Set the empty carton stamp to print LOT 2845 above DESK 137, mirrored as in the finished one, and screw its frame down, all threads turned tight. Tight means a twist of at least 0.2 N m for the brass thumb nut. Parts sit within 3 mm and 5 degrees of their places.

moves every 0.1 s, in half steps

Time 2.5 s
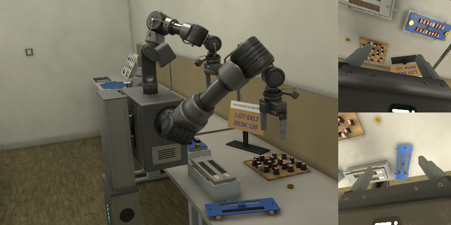C515 R593621597500600500533500406110e563541542 L549597689500600500467500594110e491518726

hold
R500496500 L500496500
R500486500e500486500 L500486500e500486500
R500472500e500472500 L500472500e500472500
R498458500e500458500 L498458500e500458500
R498448500e496452502 L498448500e496454498
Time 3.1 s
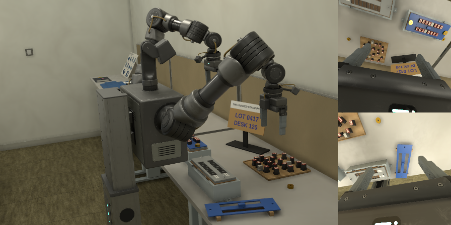C515 R593617597500600500533500406110e562537542 L549592689500600500467500594110e491513726

R498444500e496450502 L500444500e496452498
R500448500e498452502 L500448500e496454498
R500456500e500456500 L500456500e500456500
R502458500e500456500 L500458500e500456500
R500456500e500456500 L500458500e500456500
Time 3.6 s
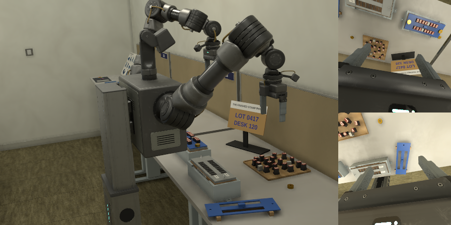C515 R593604597500600500533500406110e562525542 L549580689500600500467500594110e490502726

R500454500e500456500 L500454500e500454500
R498454500e502456500 L500454500e500454500
R500456500e502454500 L498454500e500454502
R500456500e500454500 L500456500e502454502
R500454500e500454500 L500456502e500454502
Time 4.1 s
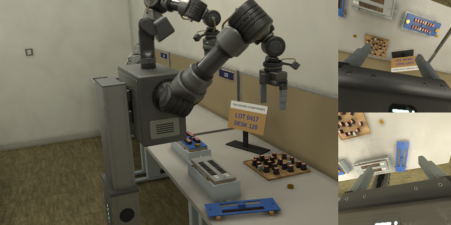C515 R593593597500600500533500406110e562514542 L549569689500600500467500594110e490491726

R500456500e500456500 L500456502e500454500
R500462500e504458498 L500462500e504456502
R500476500e506468499 L498474500e508466505
L500490500
R500498500
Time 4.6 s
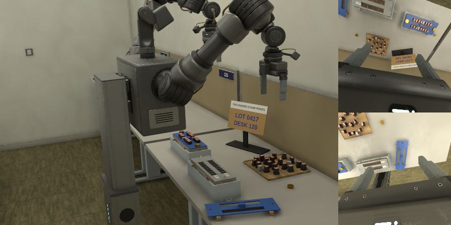C515 R593586597500600500533500406110e563505542 L549561689500600500467500594110e491482727

hold
L500498500
hold
hold
B500500498
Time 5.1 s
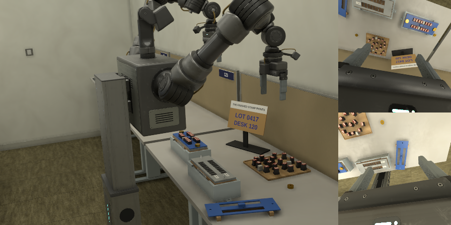C515 R593586597500600500533500406110e562505542 L549561689500600500467500594110e491482727

B500500492
B500500483
B500500474
B500500466
R498500496 B500500459
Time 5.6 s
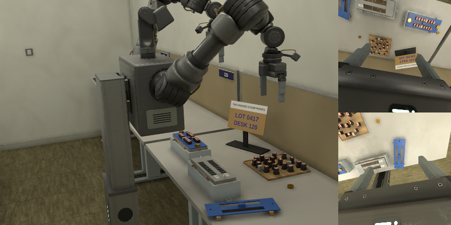C515 R590586589500600500526500404110e556505536 L552561683500600500473500596110e497482725

B500500452
L500500498 B500500445
B500500440
B500500433
R498500498 B500500428
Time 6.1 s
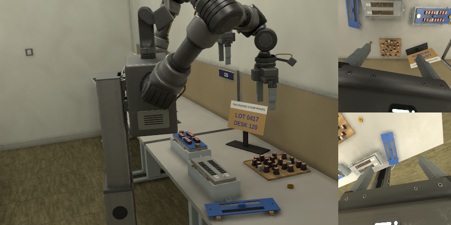C515 R578586565500600500507500400110e534505520 L560562665500600500493500600110e514482717

L498498498 B500500424
B500500419
R498498500 B500500416
B500500413
B500500413
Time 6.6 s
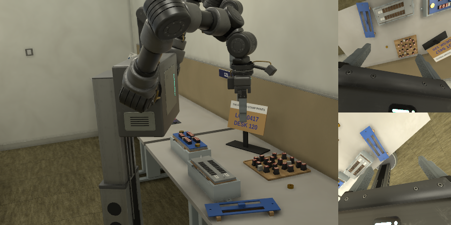C515 R552586536500600500478500402110e497506506 L564561637500600500522500598110e535482700

B500500412
L500500500 B500500411
B500500412
B500500413
B500500415
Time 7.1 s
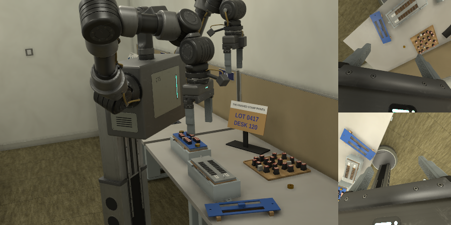C515 R517586515500600500449500414110e455506503 L559561607500600500551500586110e551482676

B500500419
B500500423
B500500426
B500500431
B500500438
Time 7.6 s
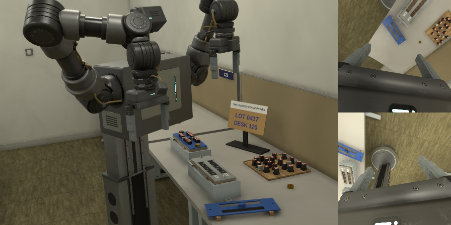C515 R482586506500600500428500431110e419506511 L547561583500600500572500569110e558482652

B500500443
L502500502 B500500451
B500500457
R504500500 B500500466
L502500502 B500500473
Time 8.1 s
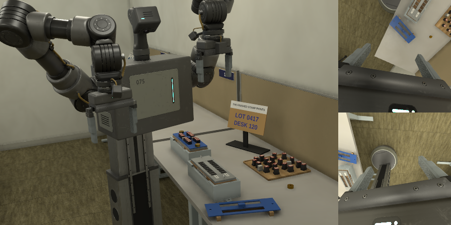C515 R459586505500600500417500444110e398506521 L537561571500600500583500556110e559482636

B500500481
B500500489
R502500502 L502500502 B498500497
B489500503
R502498502 B476500507
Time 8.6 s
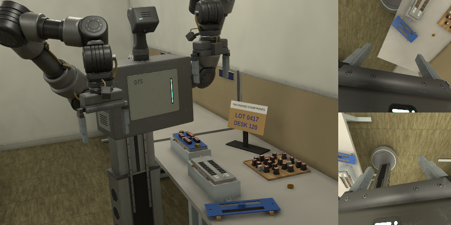C515 R454586506500600500415500447110e394505525 L535562569500600500585500553110e559482634

B462500511
B451499513
B442499515
L495496508 B435499516
B434499515
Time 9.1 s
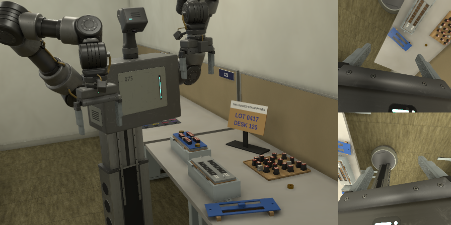C515 R446585528500600500417500444110e385505543 L523561595500600500582500557110e545482660

B435499516
B438499515
B445499514
B455499511
B466500508
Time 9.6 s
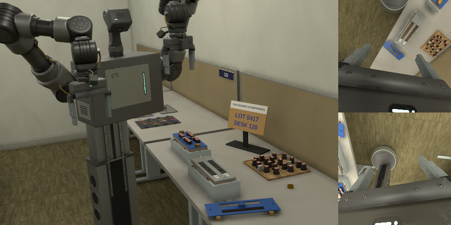C515 R435585553501600499421500439110e374505563 L509561623500600500579500561110e527482689

B480500503
hold
hold
hold
hold
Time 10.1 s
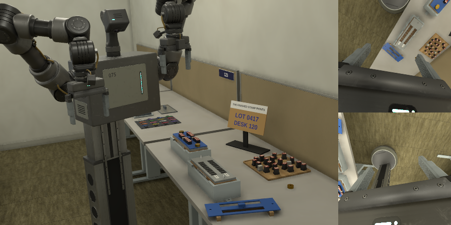C515 R434586555500600500421500439110e372505567 L507562626500600500579500562110e524482693

hold
hold
hold
hold
hold
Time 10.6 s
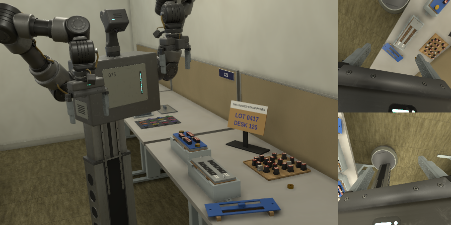C515 R433585556500600500421500439110e372505567 L506561627500600500579500562110e524482693

hold
hold
L513512509500492500500
L533528516500480500500
L560552523500464500500e572528504
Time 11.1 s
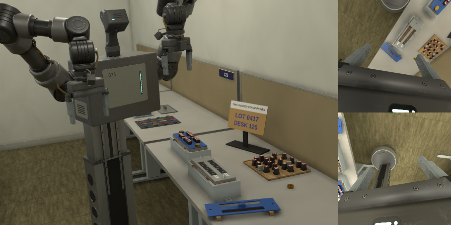C515 R433585556500600500421500439110e372505567 L509564628500600500575500566110e527483694

L579568529500450500460e594542504
L595582536500434500460e612558506
L604588541500422500460
L602588543500414500460
L600588543500410500460e590568524
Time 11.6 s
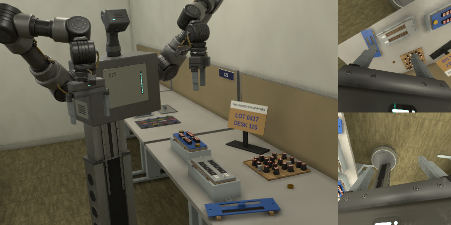C515 R434586556500600500421500439110e372505567 L531583636499600500528500596079e551496696

L598586541500406498460e590576524
L600588539500402498463e584578527
L602588539500400500500e579586531
L600588539500398500500e575590536
L598586541500398500500e562584539
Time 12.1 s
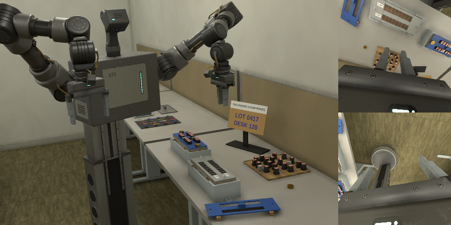C515 R434586556500600500421500439110e372505567 L556605646499600500448500586027e572516704

L596584539500398498500
L596584539500400498500
L599584537500400498500
L602588539500400498500
L602588539500402498500e532584538
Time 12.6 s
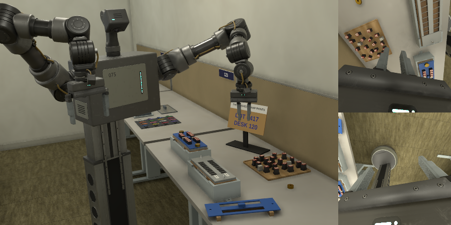C515 R433586556500600500421500439110e372505567 L579626656500600500402499517027e582535713

L604590539500404500500e527580533
L603588537498410500500e521578528
L601584537498420498500e516572520
L593578534498430498500e513566513
L581566529500444498500e510556505
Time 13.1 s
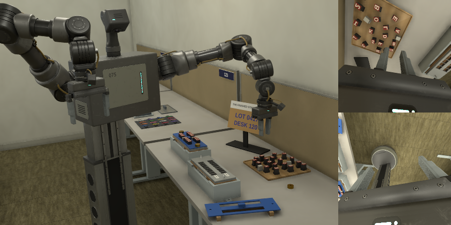C515 R434586556500600500421500439110e372505567 L603647667499600500415499448027e587553720

L568556521500456498500e508552503
L551540514498470498500e504536496
L533526508498482498500e502522498
L518512504498492498500e500506496
Le500502498
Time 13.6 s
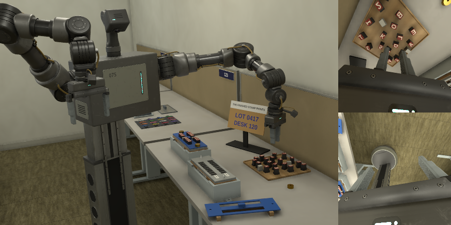C515 R434586556500600500421500439110e372505567 L615657671500600500430500428027e588561719

hold
hold
L500500498500500500500
hold
hold
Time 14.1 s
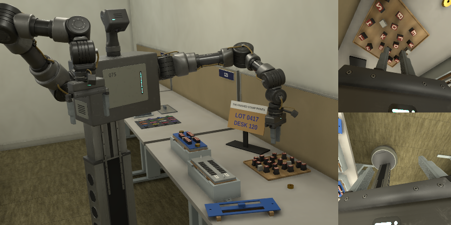C515 R434586556500600500421500439110e372505567 L615657671500600500430500428027e588561719

L496514496
L495532491
L495554487
L496566483
L496568483
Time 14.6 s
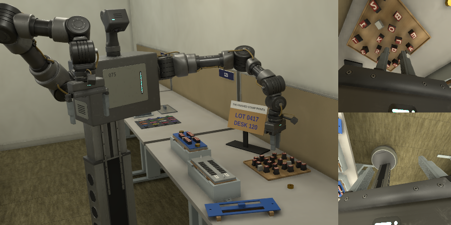C515 R433585556500600500421500439110e372505567 L614666668500600500430500428027e589566715

L496560485500498500500
L495544487
L497530492
L499516494
hold
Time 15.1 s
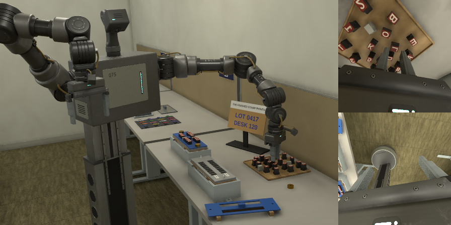C515 R434586556500600500421500439110e372505567 L613677666500600500431500428027e589572710

L500500500
hold
hold
hold
L500512500
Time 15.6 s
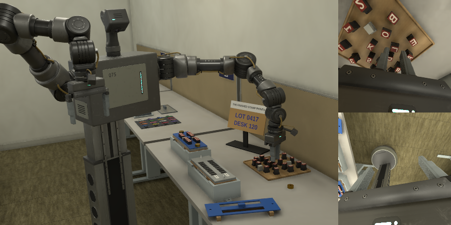C515 R434586556500600500421500439110e372505567 L613677666500600500431500428027e589572710

L500526500
L500536500
L500534502
L500526500
L500518500500500500485
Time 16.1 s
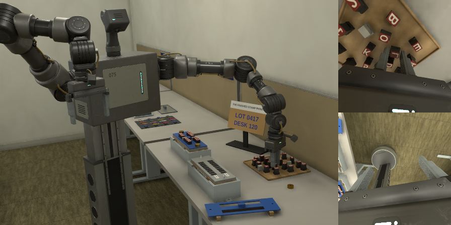C515 R434586556500600500421500439110e372505567 L613684666500600500431500428027e588577708

hold
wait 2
L500500502
L500500502500500500492
hold
hold
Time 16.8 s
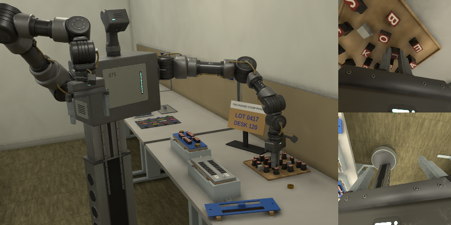C515 R434586556500600500421500439110e372505567 L613685666500600500431500428018e588577708

L500490500
L500476500
L500458500
L494448497
L477446485500504500500
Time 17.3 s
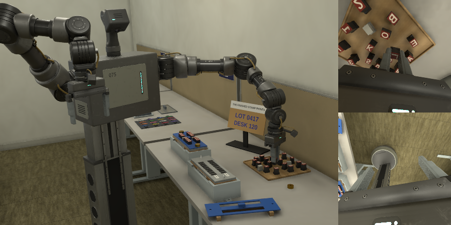C515 R434586556500600500421500439110e372505567 L613677665500600500431500428018e589573710

L455448471500510500500
L427454452500516500500e500466486
Re500498500 L406460438500520500500e497470468
L393464430500522500500e495472453
L391466428500524502500
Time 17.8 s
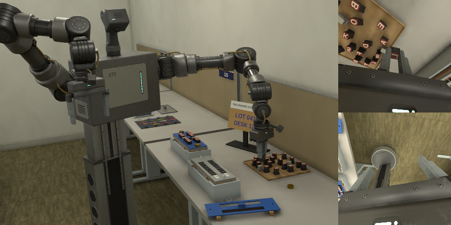C515 R434586556500600500421500439110e372505567 L593666652501600500421500439018e588566706

L391466428500526502500
L389466428500528502500
L391468430500528500500
L393468430500526500500
L400474435502524500500e471480412
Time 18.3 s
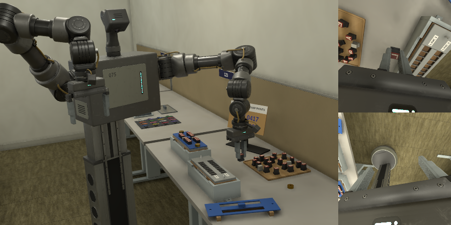C515 R434586556500600500421500439110e372505567 L567658635501600500409500458018e585562688

L408482440500520502500e469484418
L423494449500514502500
L434502457500510502500
L453510469500508500500
L468514478500506500500
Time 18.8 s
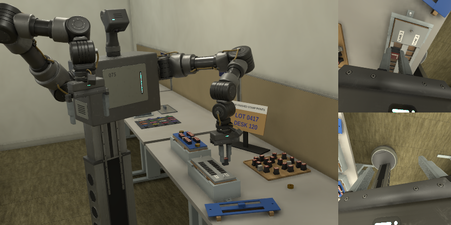C515 R433586556500600500421500439110e372505567 L551658624500600500405500468018e578560671

L485510490
L494504497
hold
hold
hold
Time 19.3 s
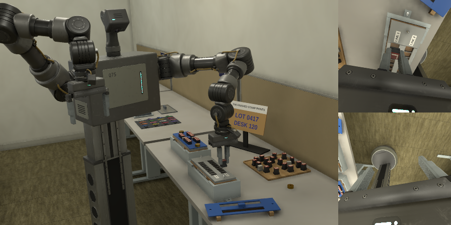C515 R434585556500600500421500439110e372505567 L549659623500600500405500469018e577562669

L500512502
L498526502
L498530502
L500526500
L502520500
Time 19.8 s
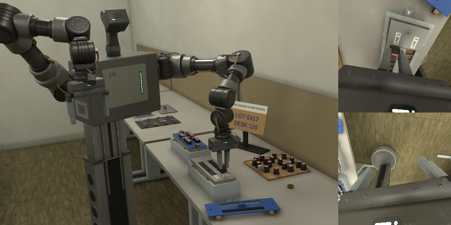C515 R434586556500600500421500439110e372505567 L549664623500600500405500469018e577565668

L500518502
L500516500
L500514500
L500510500
hold
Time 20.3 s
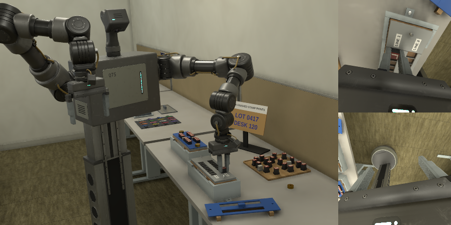C515 R434586556500600500421500439110e372505567 L549668623500600500405500469018e577568668

hold
L500500500500502500510
L500500500500502500509
hold
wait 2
L500492500
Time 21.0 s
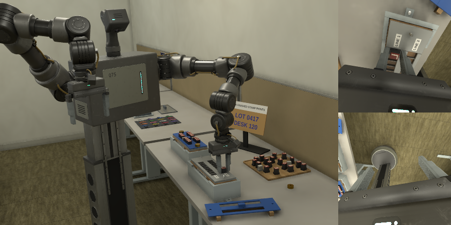C515 R434586556500600500421500439110e372505567 L549668623500600500405500470027e577568668

L500484500
L500472500
L504466504500498500500
L523466515500496500500
L549470527500494500500
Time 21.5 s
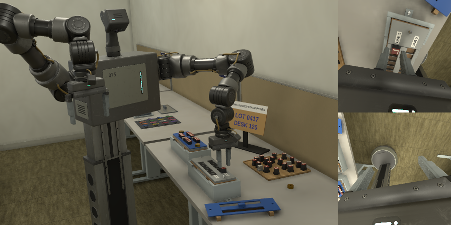C515 R433586556500600500421500439110e372505567 L550661624500600500405500469027e578564670

L580488545500492500500e529484566
L601504555500488500500e534494580
L614522565500486500500e533508586
L621528567500482500500e529512586
L625532570500482500500
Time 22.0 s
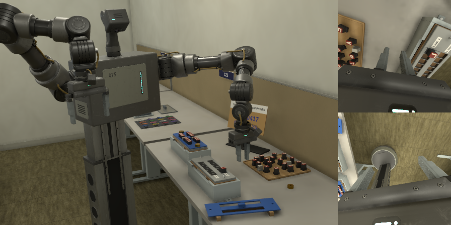C515 R434585556500600500421500439110e372505567 L574663637500600500409500459027e585563689

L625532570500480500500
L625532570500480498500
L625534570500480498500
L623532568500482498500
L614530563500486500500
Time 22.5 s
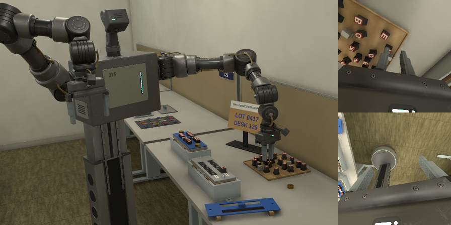C515 R434585556500600500421500439110e372505567 L605671654500600500417500445027e588569703

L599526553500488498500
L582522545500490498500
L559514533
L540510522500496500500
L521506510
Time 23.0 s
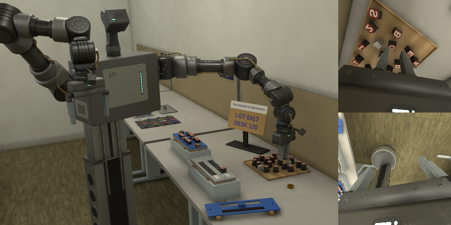C515 R434586556500600500421500439110e372505567 L623676665500600500421500439027e588574704

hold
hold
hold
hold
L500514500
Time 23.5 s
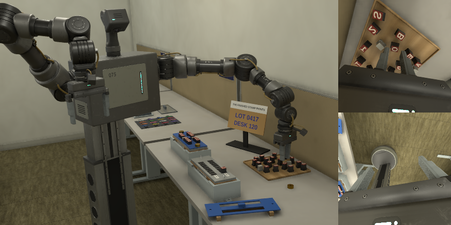C515 R434586556500600500421500439110e372505567 L624676665500600500421500438027e588574704

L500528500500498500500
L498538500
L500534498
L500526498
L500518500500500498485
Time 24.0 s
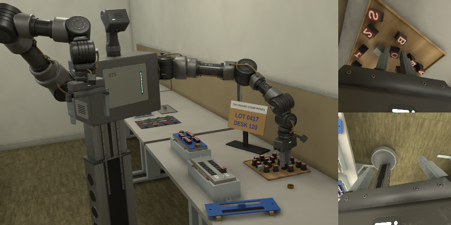C515 R434586556500600500421500439110e372505567 L624684665500600500422500438027e587579701

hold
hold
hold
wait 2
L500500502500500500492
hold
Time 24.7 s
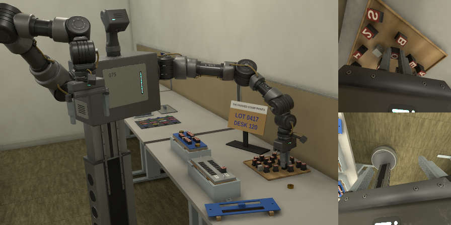C515 R434586556500600500421500439110e372505567 L624685665500600500422501438018e587580701

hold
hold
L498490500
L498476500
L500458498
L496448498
